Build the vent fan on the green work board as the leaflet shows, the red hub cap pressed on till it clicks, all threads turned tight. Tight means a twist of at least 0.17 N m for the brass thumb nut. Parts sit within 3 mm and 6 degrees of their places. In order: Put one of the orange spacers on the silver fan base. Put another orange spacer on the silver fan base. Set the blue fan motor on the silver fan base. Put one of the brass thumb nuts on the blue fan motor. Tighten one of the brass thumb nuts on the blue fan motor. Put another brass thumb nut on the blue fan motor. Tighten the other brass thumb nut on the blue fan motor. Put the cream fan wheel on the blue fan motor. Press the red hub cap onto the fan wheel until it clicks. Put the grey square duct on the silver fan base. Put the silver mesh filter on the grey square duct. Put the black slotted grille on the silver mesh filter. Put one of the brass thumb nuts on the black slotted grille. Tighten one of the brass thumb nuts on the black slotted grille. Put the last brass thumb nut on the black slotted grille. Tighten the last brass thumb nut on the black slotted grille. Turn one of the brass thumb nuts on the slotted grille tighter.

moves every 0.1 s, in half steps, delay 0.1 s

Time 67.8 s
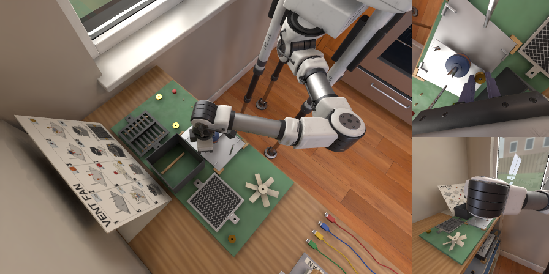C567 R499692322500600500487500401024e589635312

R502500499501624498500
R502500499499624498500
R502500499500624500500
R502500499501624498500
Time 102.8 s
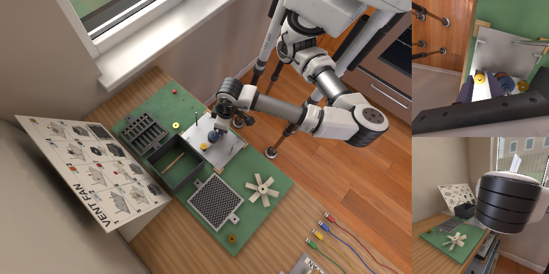C567 R517692340499600499490499400031e604631315

R500500500501378502500
R500498500501378502500
R500498500501378502500
R500500500502378501500
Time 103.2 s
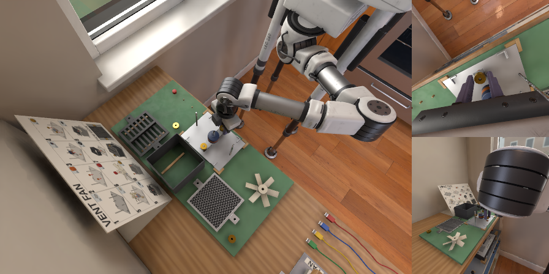C567 R517692340500600499568499427031e603625317

R500500500502378501500
R500500500500378500500e496468509
R500498500500378500500e498496501
R500500500501378502500e499508498
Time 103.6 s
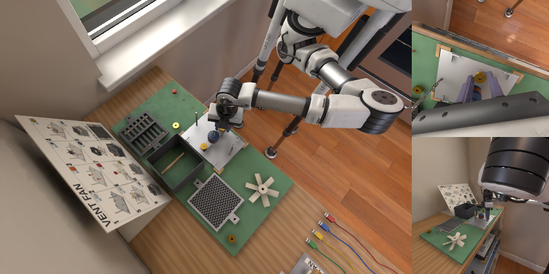C567 R517692340500600499599500513031e603620319

R500500500501378502500
R500500500500386500469
R501500502502424499500
R500500500
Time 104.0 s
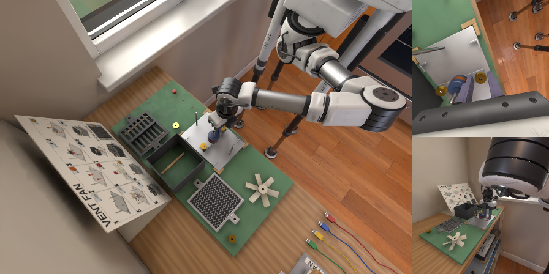C567 R517692340500600500573500569031e603616320

R500500500500494500500
hold
hold
R499500498500508500500
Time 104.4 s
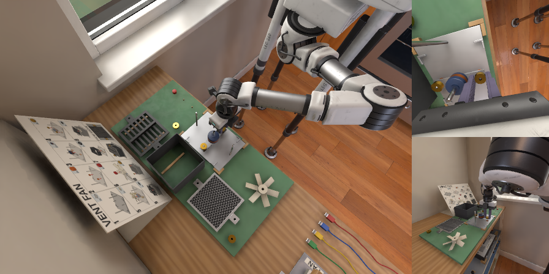C567 R517692340500600500571500571024e603616320

R499500498500548500500e502522493
R499500498500592500500
R499500498500618500500
R500500500498624501500
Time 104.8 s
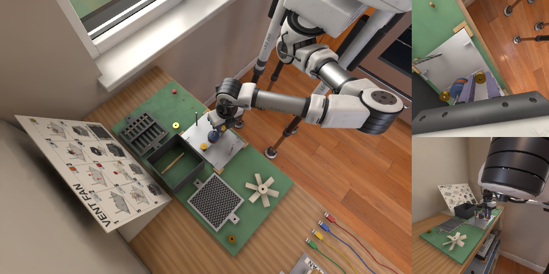C567 R517692340500600500596500527024e603621318

R500500500498626501500
R499500498499624498500
R499500498499624498500e499536490
R499500498498624499500
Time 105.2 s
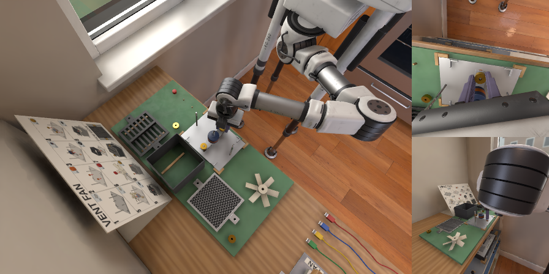C567 R517692340500600500583500444024e603628316

R499500498498624501500
R499500498498624501500
R499500498498624499500
R499500498498624499500
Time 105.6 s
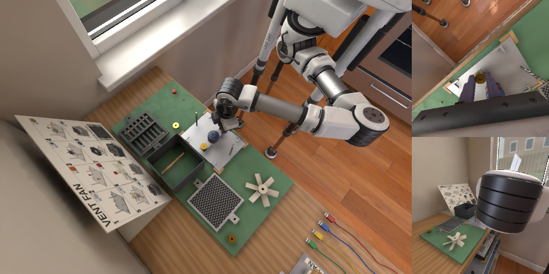C567 R517692340499600499512500401024e603634315

R499500498498624499500e498530494
R501500498498624499500
R501500498498624501500
R501500498498624501500
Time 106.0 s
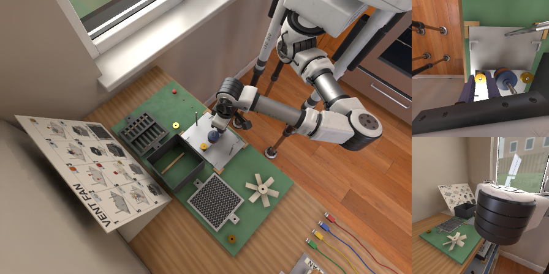C567 R517692340499600500433499426024e603639314

R499500498498624499500
R499500498498624499500
R499500498498624499500
R499500498500624500500e499526498
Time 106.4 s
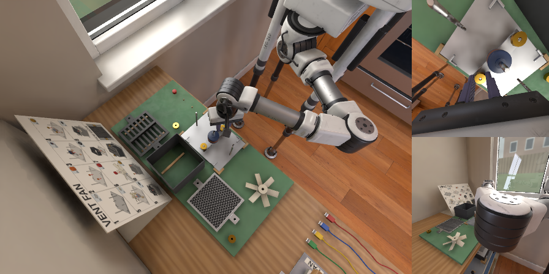C567 R517692340499600500400499503024e603643314

R499500498500624500500
R499500498498624499500
R499500498498624499500e502488499
R499500498498624499500e504476501
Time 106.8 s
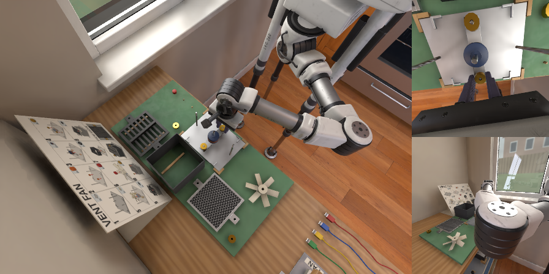C567 R517692340499600500437499577024e602646314

R499500498498624501500
R499500498498616501510
R499500498498576501507
R499500498498532499500
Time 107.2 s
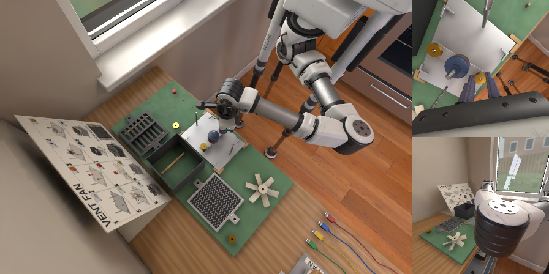C567 R517692340499600500506500600024e602646314

hold
hold
R500500500500500500500
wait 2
R500500500500452500500
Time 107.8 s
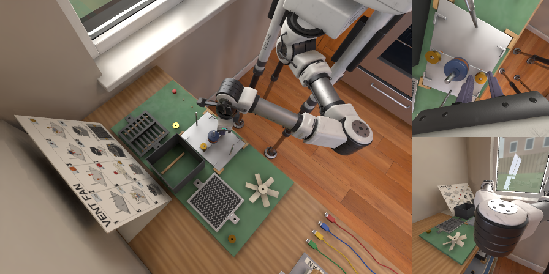C567 R517692340500600500509500600031e602646313

R500500500501406502500
R500500500501380502500
R501500502501378502500
R500500500502378499500
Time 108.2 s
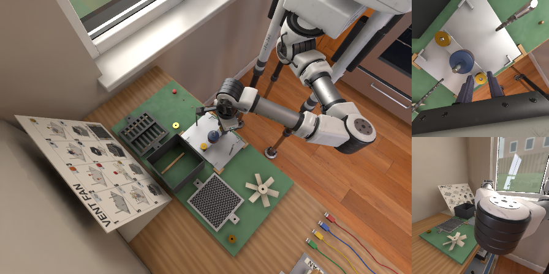C567 R517692340499600500450500586031e603642314

R500500500502378501500
R500500500501378502500
R500500500500378500500
R500500500502378499500
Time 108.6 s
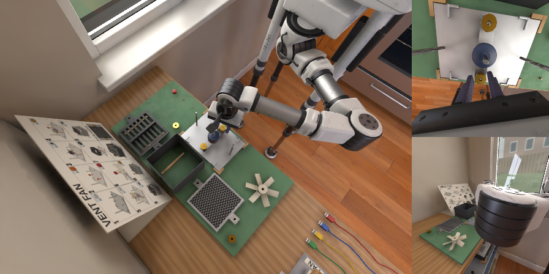C567 R517692340499600499402499520031e603636315

R498500501502378501500
R500500500501378502500e504478505
R501500502501378502500
R500500500500378500500
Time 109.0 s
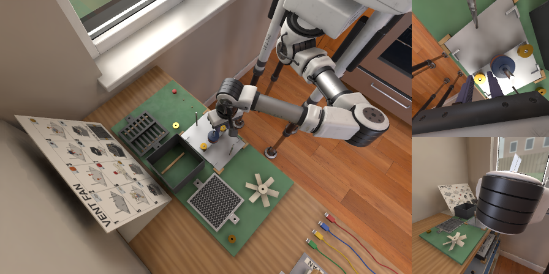C567 R517692340499600499420499440031e604631316

R500500500500378500500
R500500500501378502500
R500500500501378502500
R500500500501378502500
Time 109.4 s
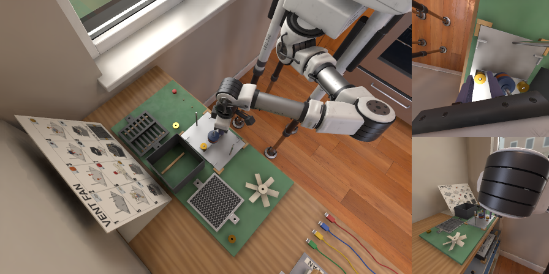C567 R517692340499600499492499400031e604624318

R500500500501378502500
R500500500501378502500e499486504
R500498500502378501500e501508498
R498500501502378501500
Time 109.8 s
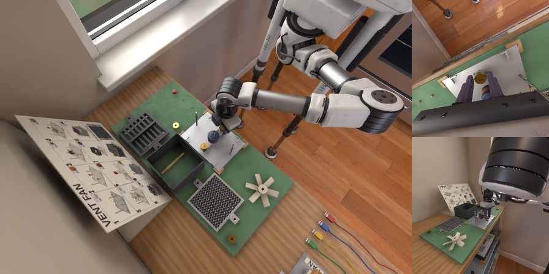C567 R517692340499600499570500428031e603621319

R500500500500378500500e499508496
R501500502500378500500e497506497
R501500502501378502500
R500500500501378502500e500502500
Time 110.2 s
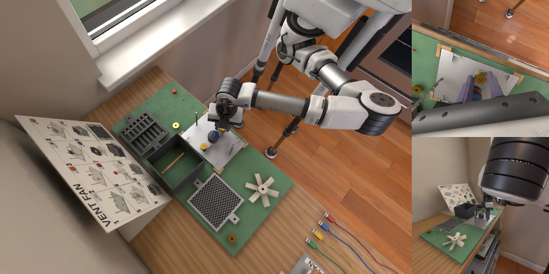C567 R517692340500600499600500504031e603620319

R500500500502386499469e499508498
R498500501502424499500
R500500500500468500500
hold
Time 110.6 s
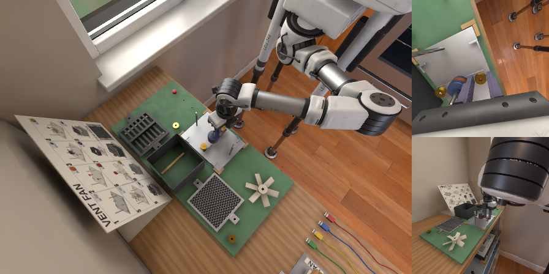C567 R517692340500600500577500564024e603620319

R500498500500508500500
R500498500500548500500
R500498500500590500500
R500498500500616500500
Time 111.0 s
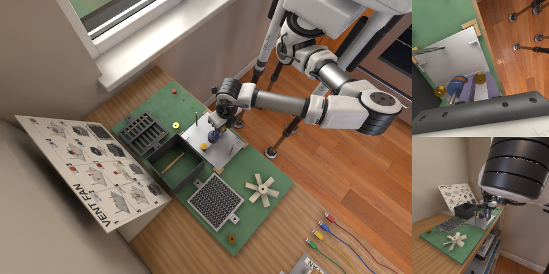C567 R517692340500600500588500548024e603623318

R500498500498622501500e499538490
R500498500498622501500
R498500501499622498500
R498500501499622498500
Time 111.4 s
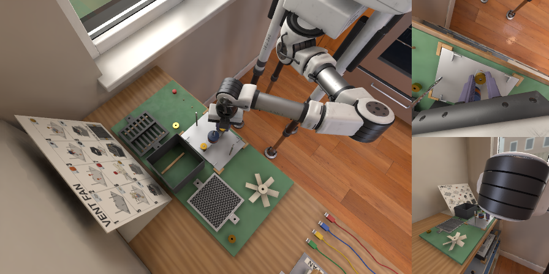C567 R517692340499600499594500467024e603630316

R498500501500622500500
R498500501498622501500
R498500501498622501500e498534494
R498500501500622500500
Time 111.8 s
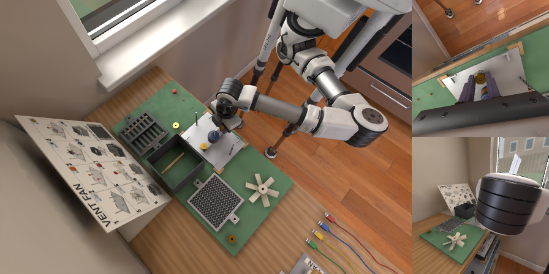C567 R517692340500600499538499407024e603636315

R498500501500622500500
R498500501500622500500
R498500501500622500500
R498500501498622501500
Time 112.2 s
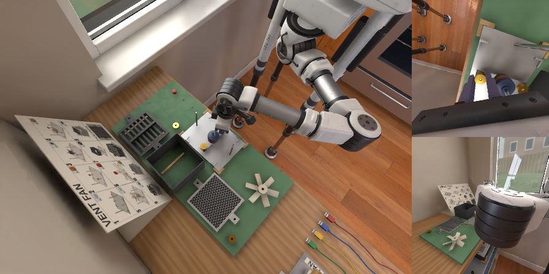C567 R517692340499600500456499410024e603641314

R498500501498624501500
R498500501500624500500
R498500501500622500500e495528497
R499500502500622500500
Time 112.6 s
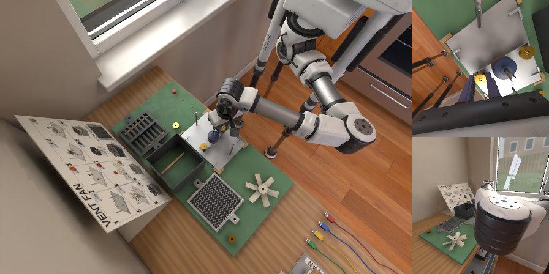C567 R517693340499600500403499474024e603646314

R499500502498622499500e498498499
R499500502498622499500e498476501
R501500502499622498500
R501500502499622498500
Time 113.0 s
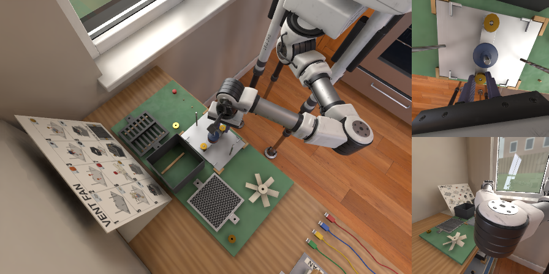C567 R517693340499600499416500555024e602645314

R501500502499622498500
R501500502499622498500
R501500502499614498510
R500500500500576500507
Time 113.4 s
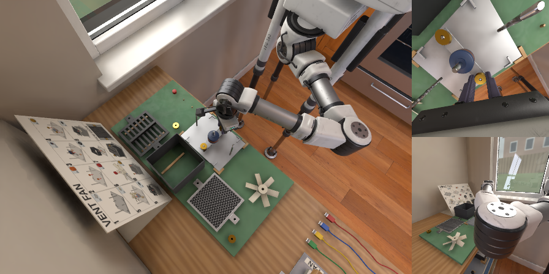C567 R517693340500600500485500599024e602648313

R500500500500532500500
hold
hold
hold
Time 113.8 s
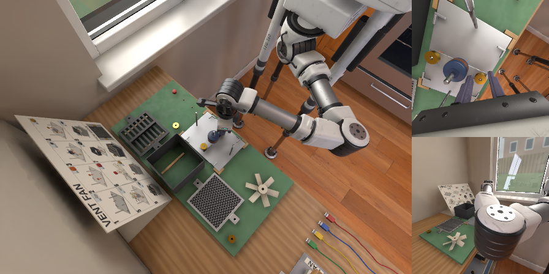C567 R517693340499600500508500600031e601649313

hold
hold
R500500500500454500500
R500500500500406500500
R501500502500380500500
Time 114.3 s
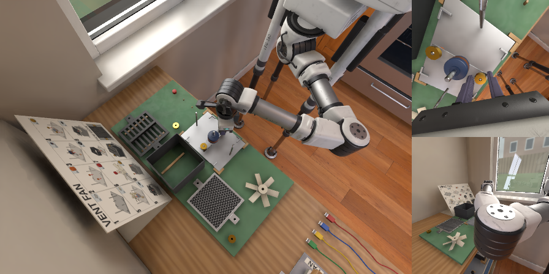C567 R517693340500600500478500598031e602647313

R501500502502378501500
R500500500502378501500
R500500500502378501500
R500500500502378499500
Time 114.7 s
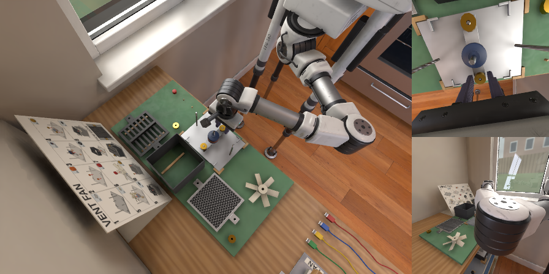C567 R517693340499600500413499549031e603643314

R500498500502378499500e505482503
R499498498502378501500
R500500500501378502500
R500498500500378500500
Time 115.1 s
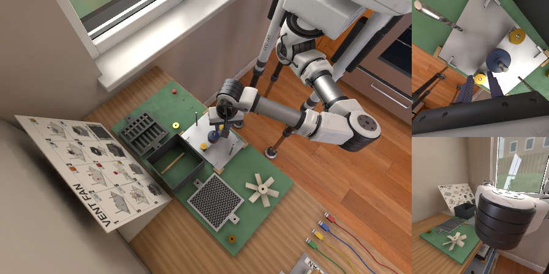C567 R517692340498600500406499467031e604639315

R498500501502378499500
R498500501502378501500e501478504
R500500500502378501500
R500500500501378502500
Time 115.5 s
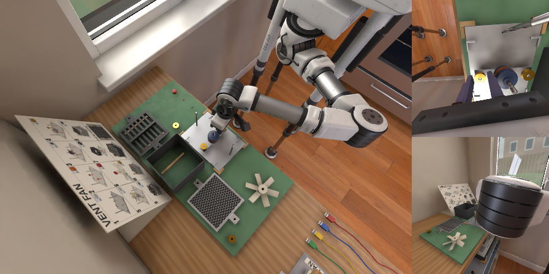C567 R516692340498600500462499407031e604633316

R500500500500378500500
R500500500502378499500
R500500500502378501500
R500500500501378502500e502470508
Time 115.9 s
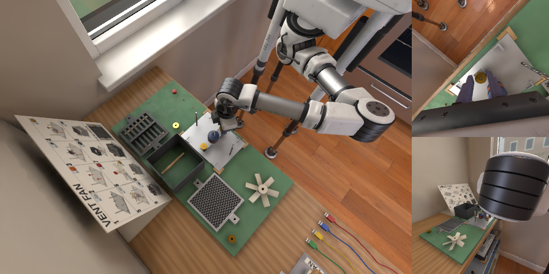C567 R516693340498600500544500410031e604626317

R500498500500378500500
R500498500502378499500
R500500500502378501500e498474509
R502500499501378502500e502504499
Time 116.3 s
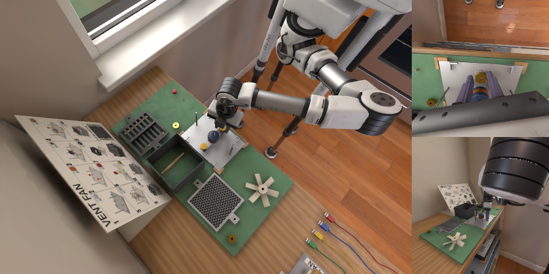C567 R516692340499600499596501474031e603620319

R500500500502378501500
R500500500502378501500e499488504
R500500500502386499469e498502499
R501500502500424500500e498516494
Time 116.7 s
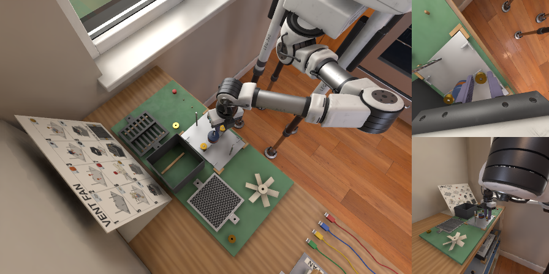C567 R517692340499600499585501553031e603620319

R500500500500468500500
hold
hold
hold
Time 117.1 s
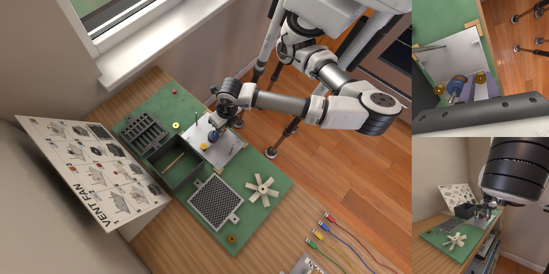C567 R517692340499600499576501565024e603621318

R500500500500508500500
R500500500500548500500
R500500500499592498500
R499500498498616499500
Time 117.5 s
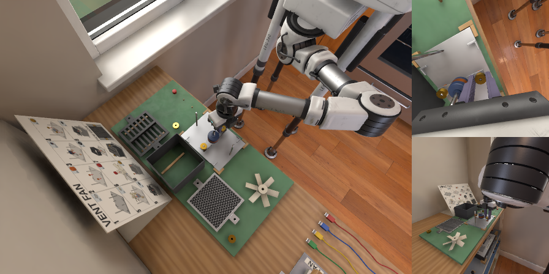C567 R517692341499600499592501539024e604624318

R499500498498620501500
R499500498498622501500e502540491
R498500499498622501500
R498500499498622501500
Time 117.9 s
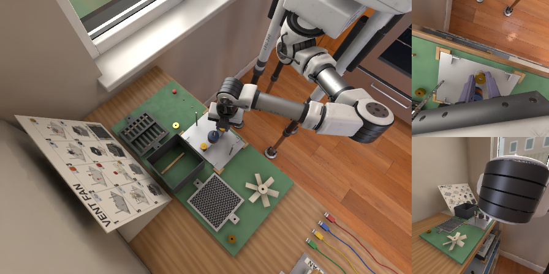C567 R517692341499600499590501457024e604631316

R498500499498622501500
R498500499498624501500
R498500499498624501500
R498500499498622501500
